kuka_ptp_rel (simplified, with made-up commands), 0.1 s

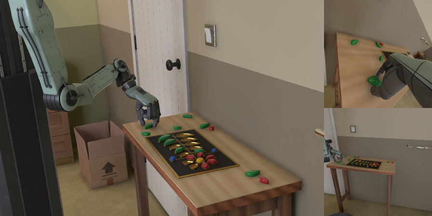R joints -98 7 95 -37 -98 82, 136 462 22, 0 0 -100, 99 17 -1, 21, tips 19 28 149, 20 84 150, 8 52 90, -14 49 79. Torso joints 726. Base. Camera 1219 -773 575, -60 74 -29, 79 61 -7

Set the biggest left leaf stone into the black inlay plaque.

PTP_REL {A1 0.01, A2 -0.01, A3 -0.08, A4 0.01, A5 0.08, A6 0.05}
GRIP(21.6)
